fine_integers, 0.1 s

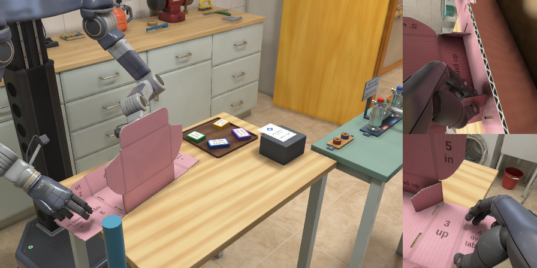R 520 -281 37, 7 50 -86, 100 -2 7, 57, tips 15 11 125, 24 83 126, 6 84 125, -10 40 66, -21 39 60. L 565 -15 29, 62 23 -75, -35 94 -1, 0, tips 14 -36 124, 24 -49 125, 6 -46 123, -10 -43 56, -22 -42 51. Base. Camera 1304 -756 741, -53 70 -48, 79 61 1
52039,-28105,3672,-19527,-19588,-5966,5735,1499,1096,12466,2358,8307,12561,632,8355,12539,-1013,4012,6636,-2144,3926,5977,56513,-1494,2921,-4305,23837,1533,0,1442,-3570,12392,2375,-4882,12523,572,-4550,12293,-988,-4284,5587,-2227,-4156,5086,0,0,0

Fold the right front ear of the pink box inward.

52034,-28574,3593,-19483,-19478,-5762,5768,1500,1088,12465,2397,8247,12606,636,8335,12570,-1019,4016,6650,-2073,3854,5913,56390,-1453,1283,-4254,24147,1616,59,2115,-7870,9898,1603,-2699,11323,372,-2851,11162,-995,-4297,5568,-2199,-4158,5081,-2,-3,-5
